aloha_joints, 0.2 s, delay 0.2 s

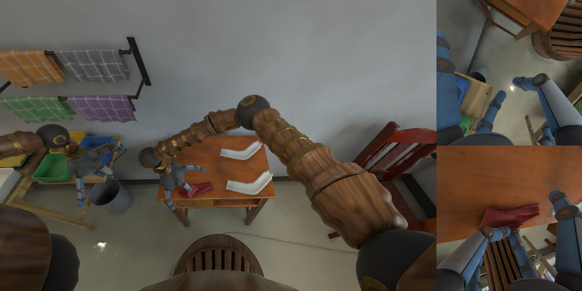R joints -13 77 -114 86 87 -87 -128, 423 147 50, -6 -39 -92, -63 -70 34, 0, tips 0 -10 178, 116 0 177, 0 9 180, -115 0 177. L joints 88 97 -121 118 -93 58 -78, 447 517 143, -2 -8 -100, -27 -96 8, 28, tips 0 24 179, 146 0 157, 0 -24 179, -144 0 160. Torso joints 407. Base. Head 0 54. Camera 100 -5 862, 58 0 -81, 0 -100 0
[1.540, 1.688, -2.110, 2.060, -1.632, 1.020, -1.368, 0.14, 0.000, 0.024, 0.179, 0.146, 0.000, 0.157, 0.000, -0.024, 0.179, -0.144, 0.000, 0.160, -0.219, 1.346, -1.996, 1.501, 1.513, -1.521, -2.243, 0.00, 0.000, -0.010, 0.178, 0.116, 0.000, 0.177, 0.000, 0.009, 0.180, -0.115, 0.000, 0.177, 0.407, 0.000, 0.000, 0.000, -0.002, 0.951]

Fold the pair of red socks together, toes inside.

[1.540, 1.688, -2.110, 2.060, -1.631, 1.020, -1.368, 0.14, 0.000, 0.024, 0.179, 0.146, 0.000, 0.157, 0.000, -0.024, 0.179, -0.146, 0.000, 0.157, -0.339, 1.295, -1.967, 1.220, 1.628, -1.638, -2.431, 0.00, 0.000, 0.000, 0.173, 0.117, 0.000, 0.177, 0.000, -0.010, 0.169, -0.115, 0.000, 0.177, 0.407, 0.000, 0.000, 0.000, -0.002, 0.951]
